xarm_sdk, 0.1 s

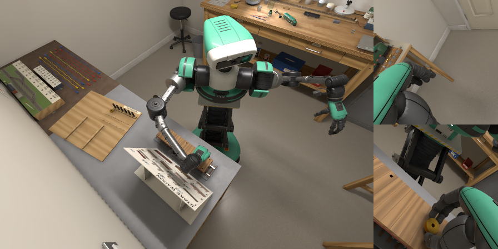R 480 -82 937, -5 2 -100, -93 37 5, 22, tips 15 29 124, 23 66 125, 6 65 125, -10 40 66, -21 39 60. L 240 539 1029, 0 0 -100, -90 -43 1, 96, tips 15 12 123, 21 -106 124, 4 -106 125, -13 -107 122, -28 -104 102. Base. Camera 844 -39 1826, -53 -13 -84, -16 99 -5
right.set_servo_cartesian([480.0, -81.8, 936.7, 176.9, 0.0, -111.5])
right.set_gripper_position(197)
right.move_thumb(15.2, 28.5, 124.4)
right.move_index(23.4, 66.3, 125.0)
right.move_middle(6.0, 65.2, 125.4)
right.move_ring(-9.5, 40.4, 65.7)
right.move_little(-21.4, 39.1, 59.5)
left.set_servo_cartesian([239.9, 539.2, 1029.0, 179.7, -0.1, -64.5])
left.set_gripper_position(850)
left.move_thumb(15.1, 12.0, 123.1)
left.move_index(21.1, -105.7, 124.2)
left.move_middle(4.0, -106.2, 125.3)
left.move_ring(-12.5, -106.9, 121.5)
left.move_little(-28.1, -104.4, 102.2)
base.move(0.0, 0.0, 0.0)

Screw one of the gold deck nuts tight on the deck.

right.set_servo_cartesian([479.0, -82.1, 936.6, 176.9, 0.0, -120.7])
right.set_gripper_position(38)
right.move_thumb(16.2, 41.1, 121.0)
right.move_index(22.9, 60.5, 124.1)
right.move_middle(6.0, 59.4, 123.4)
right.move_ring(-9.5, 40.4, 62.7)
right.move_little(-20.9, 39.1, 56.5)
left.set_servo_cartesian([239.8, 539.0, 1029.1, 179.7, -0.1, -64.5])
